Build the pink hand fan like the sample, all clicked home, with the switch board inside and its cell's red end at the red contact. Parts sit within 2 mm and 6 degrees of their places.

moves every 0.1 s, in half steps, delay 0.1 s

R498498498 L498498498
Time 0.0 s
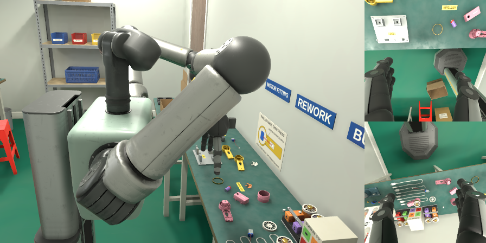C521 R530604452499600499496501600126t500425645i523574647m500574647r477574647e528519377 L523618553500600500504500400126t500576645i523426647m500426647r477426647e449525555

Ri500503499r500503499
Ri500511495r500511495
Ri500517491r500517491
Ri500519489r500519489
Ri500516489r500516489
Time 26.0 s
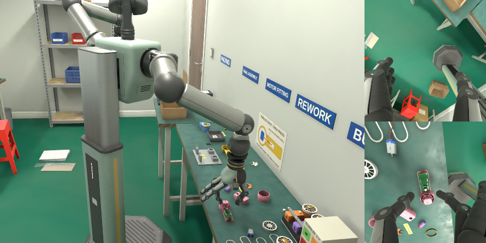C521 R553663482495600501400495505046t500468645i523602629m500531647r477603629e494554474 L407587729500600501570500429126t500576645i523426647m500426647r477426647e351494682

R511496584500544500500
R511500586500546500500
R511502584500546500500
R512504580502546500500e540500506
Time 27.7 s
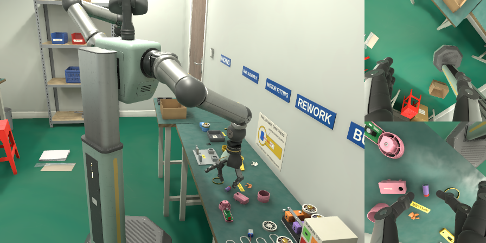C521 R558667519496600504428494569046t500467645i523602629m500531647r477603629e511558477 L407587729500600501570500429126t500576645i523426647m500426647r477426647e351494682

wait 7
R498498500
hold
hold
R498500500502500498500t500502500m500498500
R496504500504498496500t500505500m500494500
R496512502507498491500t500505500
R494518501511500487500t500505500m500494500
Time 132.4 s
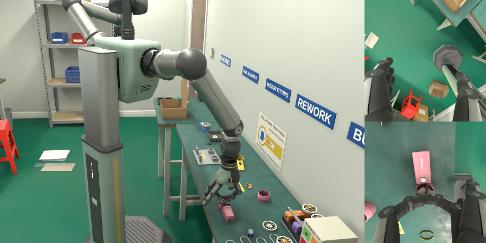C521 R551670492500600500400500493000t500492627i523587641m500503629r477578645e511536479 L407587729500600501570500429126t500576645i523426647m500426647r477426647e351493682

Rt500517488r500501500
R498500500t500508493i500504497m500484486r500507497
R498498500t500492501i500510492m500507499r500517491
Rt500478502i500510492m500525502r500518489
Rt500478502i500511492m500527503r500517488
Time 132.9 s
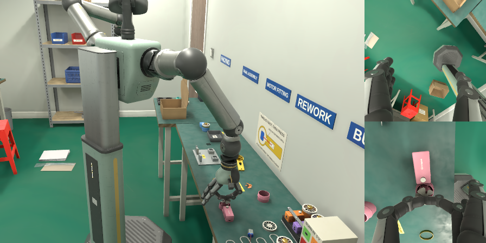C521 R551670492500600500400500493000t500489627i523593637m500505628r477589640e511536479 L407587729500600501570500429126t500576645i523426647m500426647r477426647e351493682

Ri500508494r500509493
Rt500491501i500505496r500506495
hold
hold
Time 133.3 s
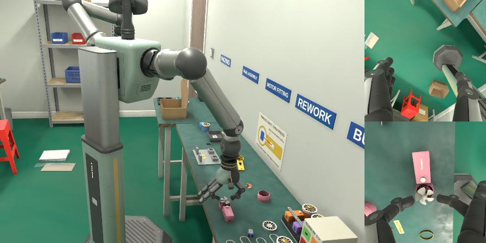C521 R551670492500600500400500493042t500470629i523602630m500529631r477601630e511536479 L407587729500600501570500429126t500576645i523426647m500426647r477426647e351493682

Ri500502498
Rt500499500
R500498500
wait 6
R500502500
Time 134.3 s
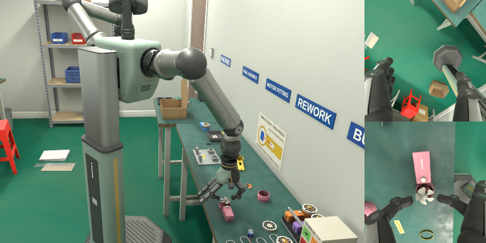C521 R551670492500600500400500493045t500468629i523601631m500530631r477602630e511536479 L407587729500600501570500429126t500576645i523426647m500426647r477426647e351493682

R500506500
R500510500
R500508500
R500504500
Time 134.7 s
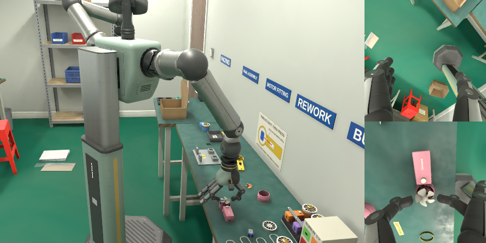C521 R551672492500600500400500493045t500468629i523601631m500530631r477602630e512537479 L407587729500600501570500429126t500576645i523426647m500426647r477426647e351493682

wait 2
Rt500504500i500502498m500498500
Rt500507500m500495500
Rm500495500
Ri500502498m500495500
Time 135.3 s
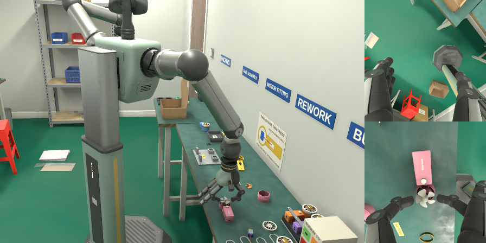C521 R552672492500600500400500493040t500470629i523601631m500528631r477602630e512537479 L407587729500600501570500429126t500576645i523426647m500426647r477426647e351493682

Rt500503500m500495500
Rt500498500m500495500
Rt500499499i500502498m500498499
Rt500500499i500499501m500497498r500497502
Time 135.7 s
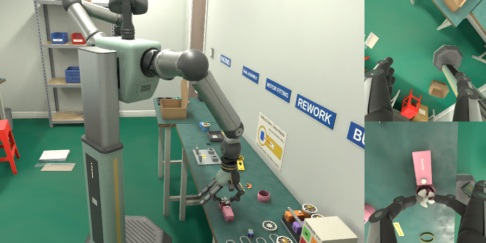C521 R552672492500600500400500493032t500474629i523600631m500524631r477602630e512537479 L407587729500600501570500429126t500576645i523426647m500426647r477426647e351493682

Rt500504499i500497502m500497498r500495504
Rt500503500i500497503m500496499r500495504
Rm500497500r500494505
Ri500496503m500497499r500494505
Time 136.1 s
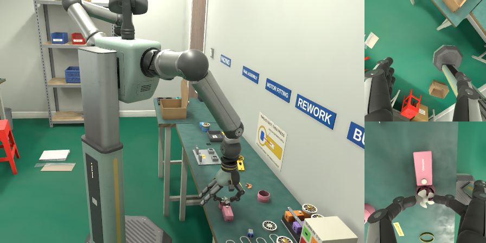C521 R552672492500600500400500493031t500474629i523597634m500522630r477598633e512537479 L407587729500600501570500429126t500576645i523426647m500426647r477426647e351493682

Ri500497502r500496503
Rt500502499r500499500
R498498500i500498501m500496499r500501499
R498496500i500497502r500499500
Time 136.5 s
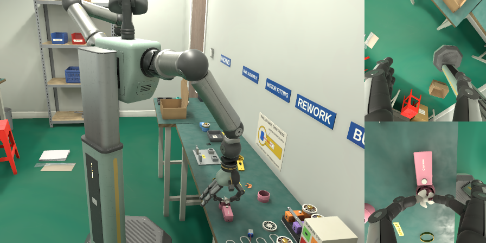C521 R552672492500600500400500493030t500474629i523594636m500522630r477592637e512537479 L407587729500600501570500429126t500576645i523426647m500426647r477426647e351493682

R498494500
R498494500
hold
hold
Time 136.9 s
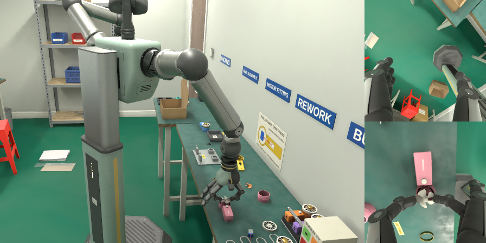C521 R551671492500600500400500493030t500474629i523591638m500521631r477591637e512536479 L407587729500600501570500429126t500576645i523426647m500426647r477426647e351493682

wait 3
R500500500
R500502500
R498504502
hold
